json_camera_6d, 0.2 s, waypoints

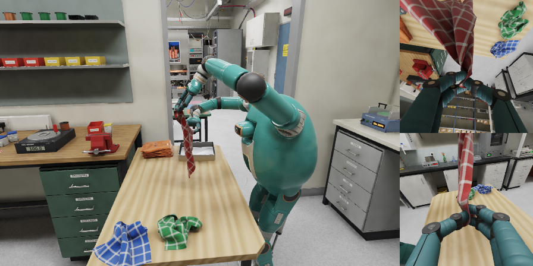R -49 4 1251, -9 63 -77, -99 1 13, 0, tips 0 -2 140, 12 6 144, -12 3 143. L -91 -106 1014, -57 80 20, 18 36 -91, 0, tips 0 3 141, 12 -7 145, -12 -4 144. Base. Camera 668, -2 -95 -32
{"right": {"position": [-0.049, 0.004, 1.251], "rotation": [-0.092, -0.775, -0.626, -0.991, 0.011, 0.131], "gripper": 0.000, "thumb": [0.000, -0.002, 0.140], "index": [0.012, 0.006, 0.144], "middle": [-0.012, 0.003, 0.143]}, "left": {"position": [-0.091, -0.106, 1.014], "rotation": [0.800, 0.484, 0.355, 0.185, 0.365, -0.913], "gripper": 0.000, "thumb": [0.000, 0.003, 0.141], "index": [0.012, -0.007, 0.145], "middle": [-0.012, -0.004, 0.144]}, "base": [0.000, 0.000, 0.000]}

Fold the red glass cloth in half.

{"right": {"position": [-0.037, -0.004, 1.260], "rotation": [-0.115, -0.727, -0.677, -0.985, -0.006, 0.173], "gripper": 0.000, "thumb": [0.000, 0.016, 0.128], "index": [0.012, -0.013, 0.134], "middle": [-0.012, -0.012, 0.134]}, "left": {"position": [-0.091, -0.078, 1.010], "rotation": [0.825, 0.387, 0.411, 0.235, 0.428, -0.873], "gripper": 0.000, "thumb": [0.000, -0.017, 0.128], "index": [0.012, 0.014, 0.134], "middle": [-0.012, 0.013, 0.134]}, "base": [0.000, 0.000, 0.000]}
